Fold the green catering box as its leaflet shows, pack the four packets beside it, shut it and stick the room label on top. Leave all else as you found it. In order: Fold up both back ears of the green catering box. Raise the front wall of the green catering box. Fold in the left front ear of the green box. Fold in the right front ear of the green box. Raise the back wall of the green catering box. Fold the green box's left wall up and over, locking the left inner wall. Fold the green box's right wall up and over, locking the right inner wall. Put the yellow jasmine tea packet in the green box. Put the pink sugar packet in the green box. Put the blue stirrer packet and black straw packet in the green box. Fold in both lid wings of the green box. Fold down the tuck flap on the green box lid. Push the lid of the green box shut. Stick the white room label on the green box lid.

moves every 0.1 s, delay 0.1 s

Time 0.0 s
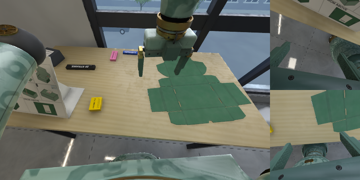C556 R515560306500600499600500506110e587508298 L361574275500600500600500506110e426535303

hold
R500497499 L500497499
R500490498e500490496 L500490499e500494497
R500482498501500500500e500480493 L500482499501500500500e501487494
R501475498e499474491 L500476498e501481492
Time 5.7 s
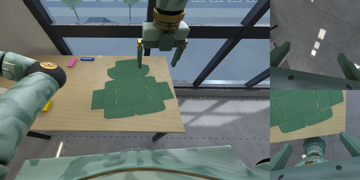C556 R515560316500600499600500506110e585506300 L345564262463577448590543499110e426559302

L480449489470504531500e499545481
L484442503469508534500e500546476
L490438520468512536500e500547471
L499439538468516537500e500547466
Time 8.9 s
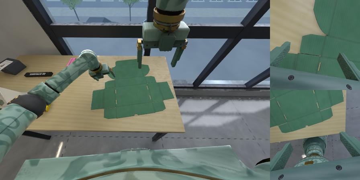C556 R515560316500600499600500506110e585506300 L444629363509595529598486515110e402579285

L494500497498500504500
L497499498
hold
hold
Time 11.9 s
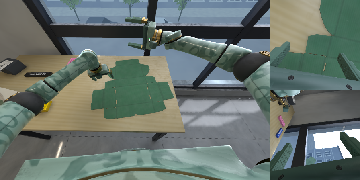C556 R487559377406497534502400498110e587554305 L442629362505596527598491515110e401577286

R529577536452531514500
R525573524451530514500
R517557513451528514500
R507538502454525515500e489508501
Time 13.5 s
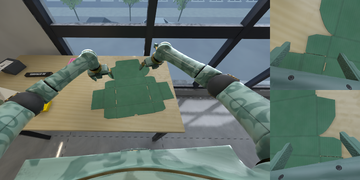C556 R519622381474589538594515531110e576572302 L442629362505596527598491515110e401577286

R523512490491507494500e499504498
R519509491493506496500e500504498
R514507493495505497500e500503499
R510504495496503497500e499502500
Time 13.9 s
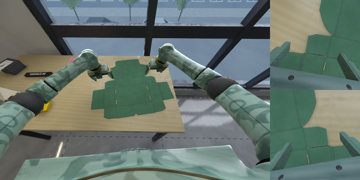C556 R529628377485595527598511518110e577575300 L442629362505596527598491515110e401577286

R505502497
hold
hold
hold
hold
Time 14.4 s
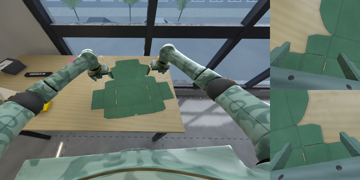C556 R532629375488596524598509515110e577575300 L442629362505596527598491515110e401577286

hold
R500499499
hold
R500499499
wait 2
R499513500 L500513499
R498526501500500500470 L500526500500500500470
R498531501 L500531500
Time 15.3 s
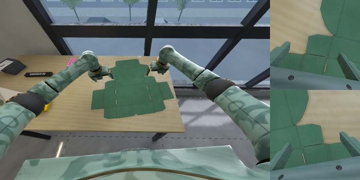C556 R531633376488596524598509515105e576576300 L441633362505596527598491515110e401578286

R498529500500500500460 L500529500500500500460
R499527499 L500526499500500500470
R500522499 L500522500
R500512500 L500513500
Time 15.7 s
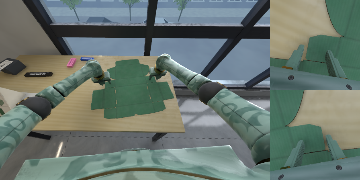C556 R531645376488596524598509515050e571580299 L441645362505596526598491515050e405582285

hold
hold
R496504499 L505501501
R492501498 L509501501
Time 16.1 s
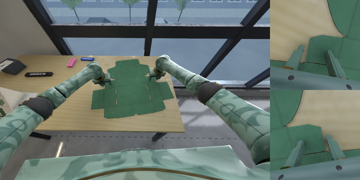C555 R531646376489596525599507515050e569580299 L441647363504596527599492515050e406583285

R491501498 L509501501
R494500499 L505500501
R497494500 L503495501
R497488500 L503488501
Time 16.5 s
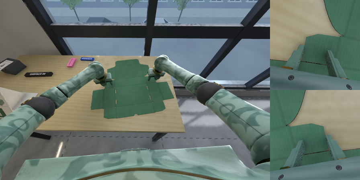C556 R529645376489596524599507515050e569580299 L443647362503596526599492515051e408583285

R495483500 L504482500
R493480499 L506480500
R490478498 L510479501
R487478498 L513478502
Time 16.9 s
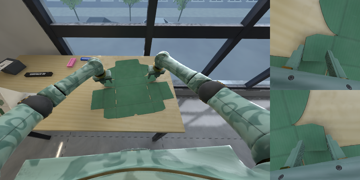C556 R528639376489596524599508515050e570579300 L444640363504596526599492515051e406582286

R482479497 L518478502
R482481497500500502500 L518481502
R497493499499500504500 L503493500501500496500
R515506502498500507500 L485506498501500493500
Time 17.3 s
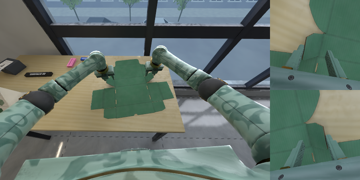C556 R522630375488596524598509515050e570576301 L450632364504596527599491515050e408579289

R521517503498500509500 L479517497501500491500
R517523502499500509500 L483523496501500491500
R509523500499500508500 L492523497501500492500
R500515499499500507500 L500516500501500493500
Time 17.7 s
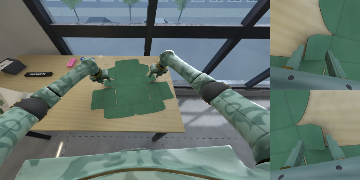C556 R530639376476595522597521514050e574579299 L442640362516595528597479515050e402582283

R490497498 L510497502
R483481497500500501500 L517481502
R482477497 L518477502
R481484497500500498500 L519484501500501502500e507492510
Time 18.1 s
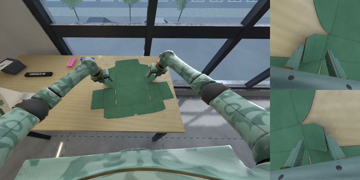C556 R525636375472594521596526514050e573580298 L447637363520594529596475515050e403583283

R479495497502500486500 L521494503498500514500
R478501497505500476500 L522501503497500524500
R485501498504500481500e475492508 L514501502498500519500
R495499499502500493460 L505500501500500508460
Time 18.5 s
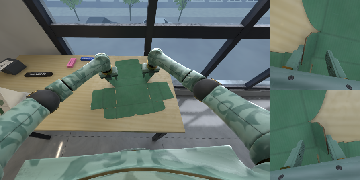C556 R516634374493597525599503515050e565577301 L456636364500597526599497515050e413579290

R500499499500500499460 L500500500500500502460
R500499499500500500460 L500499499500500500464
R499500500500500500483
hold
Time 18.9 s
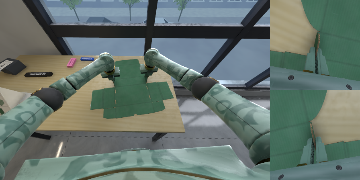C556 R516634374496597525599501515003e563576302 L456636364496597526599500515002e416578292

hold
hold
hold
B499501500
B496506499
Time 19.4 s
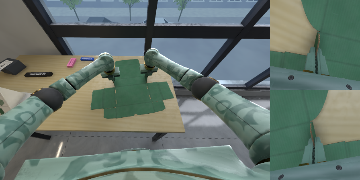C556 R516634374495597525599501515002e563576302 L456636364497597526599499515002e416578292

B491512498
B486517497
B481523496
R501500499 B477528495
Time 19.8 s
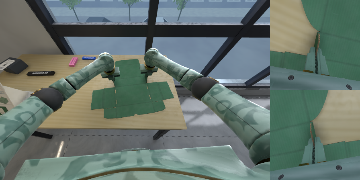C556 R516634374495597525599501515002e564576303 L456636364497597526599499515002e417578292

B474532494
B471536493
B469539493
B468540493
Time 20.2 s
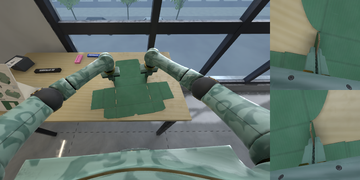C556 R516634374495597525599501515002e565576304 L456636364497597526599499515002e418578293

B467541493
B467541492
B467540492
B469538493
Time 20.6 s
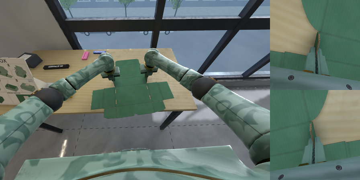C556 R516634374495597525599501515002e565576304 L456636364497597526599499515002e418578293

B471536494
B474532494
B478528495
B482523496
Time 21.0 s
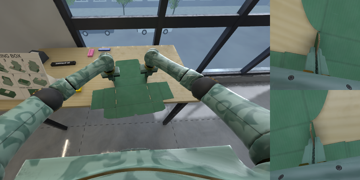C556 R516634374495597525599501515002e565576304 L456636364497597526599499515002e418578293

B486518497
B490512498
hold
hold
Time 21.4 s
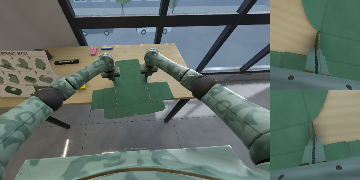C555 R516634374495597525599501515002e564576303 L456636365497597526599499515002e417578292

hold
hold
hold
R507499489500505500500 L506499500500505500500
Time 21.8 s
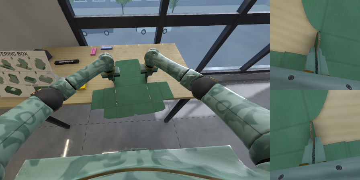C556 R516634374495597525599501515002e563576302 L456636364497597526599499515002e416578292

R513498481500509502500 L513499501500510498500
R506495485499507512500 L515496500500508488500
R493491494497502523523 L513492500500503476523
R482488498497500530500 L515488500500501469500
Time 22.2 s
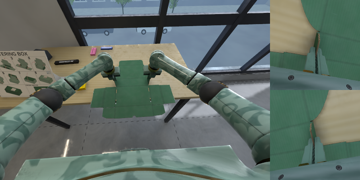C556 R520633369488596524599511506003e571579299 L458635365509596526599489506003e415579291

R482488499497500530540 L515487501500501470536
R482493498498500521525 L518492500500500479500
R476499498499500510500 L524498501500500489500
R474507498500499504500 L525506501
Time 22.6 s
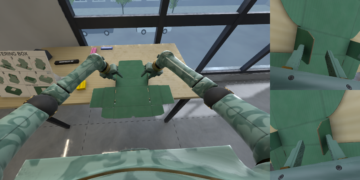C556 R512630368455587521589545505050e576582295 L467631365542587526589455505050e410582287

R477514498500499501495 L522514501500500499495
R483520498500500500500 L517520500
R489522498500500500490 L512522500500500500490
R494521499 L506521500
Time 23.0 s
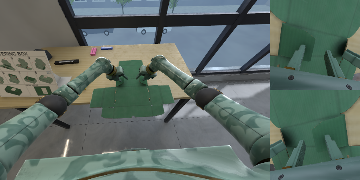C556 R503636368453586520588547505035e569585296 L476638366544586526588453505035e418584288

R497518499500500500495 L502518500500500500495
R500511499 L501511499
R500506499500500500500
hold
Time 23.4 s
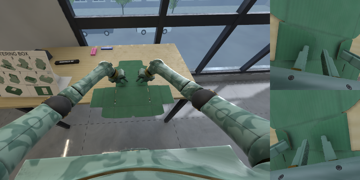C555 R502641368453586521588547506030e565586296 L477643367544586526588453505030e422586288

L500505499
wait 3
R501504499 L499502499
R505494499 L493488499
R511482500 L484470498
R514471501500501499500 L479455498500500502500
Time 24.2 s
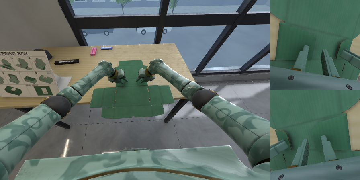C556 R502640367453586520588547506030e567586295 L476641366544586526588453505030e420586287

R515466500501501498500 L479452495501501505500
R514466500501500497500 L485466489506511509500
R512469500500498496500 L492482482512521511496
R506479497502491496500 L496493477514527511500
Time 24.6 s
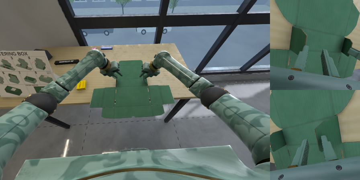C556 R509627368456587521590544505030e574582296 L468624364539588527592460498030e409581288

R499490493504483496500 L497498475515529512495
R495498490504478495500 L499500474515529512500
R493501489504477495507 L499500474515529512496
R492503489505477495500 L499500475515529512500
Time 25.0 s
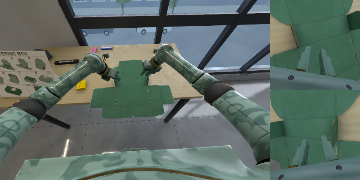C556 R509622365458589516589537527030e576579298 L467622353536588531586482453021e400582282

R493504489505477495500 L500500475514529512495
R493503490504477494500 L500499475515528512500
R493503490504478495506 L500500475515528511497
R493503489505478495500 L500500475515529511500
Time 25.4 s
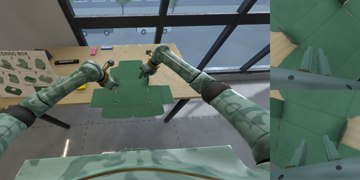C556 R506623361461592509576527559037e573579299 L466622342534587536558511419012e393583276

R494503489505477495500 L500500474515529512500
R493502490505477495500 L502501472514525511500
R493503490505478495507 L505505468514521509492
R493503490504478495500 L509512459513512506500
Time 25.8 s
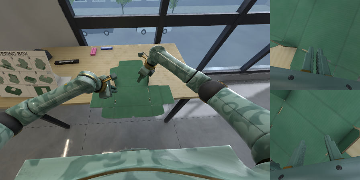C556 R503625356466594503553516583043e570578300 L467622331536584541517537409008e387583270

R494502490504477495500 L513517452512503503500
R494502490505477495500 L515518449512499502500
R493503490505478495510 L516518448512499501500
R493503491505478494500 L516518448512499501500
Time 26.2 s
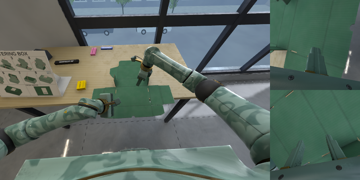C556 R500626352472596500522507597050e567578301 L472629311535578553505555416000e386591256

R494502492504479495500 L514516452511499501500
R496501494503487497500 L509509470507499501500
L503503490503500500500
hold
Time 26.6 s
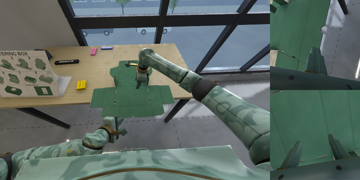C555 R498627349479598499495500600060e564578301 L477635292533570564505566425000e389600240

hold
hold
hold
R501500500
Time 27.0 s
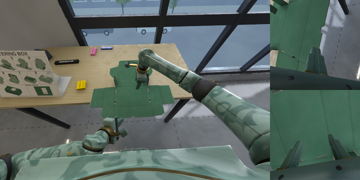C556 R498627349479598499494499600060e564578301 L477636292533569564505567426000e389600240

hold
hold
hold
R496514499 L504519499
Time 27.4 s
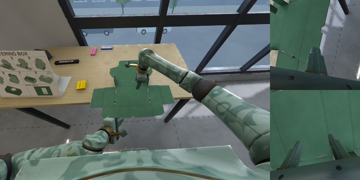C556 R498627349479598499495500600060e564578301 L477636292533569564504567426000e389600240

R491530498 L508538498e509506499
R489536498 L509545497e511508500
R490534498 L508541500
R494529498500500500500 L504527512
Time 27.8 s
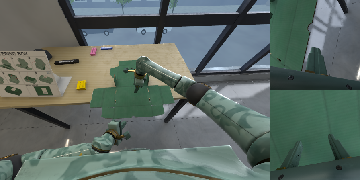C556 R494640348479598499495500600060e559582299 L480651292533569564505567426000e392602240

R498521499 L500509524
R500511500 L499488519
L499471510
L499464510498501500500
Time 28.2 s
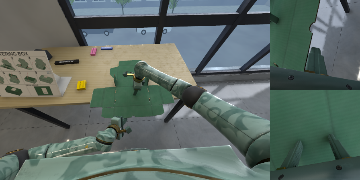C555 R493646349479598499495500600060e555584298 L481652299533569564505567426000e394603244

L499464517496501499500e494490521
L499469525493501498500
L498476529491502498500
L498483531490502497500
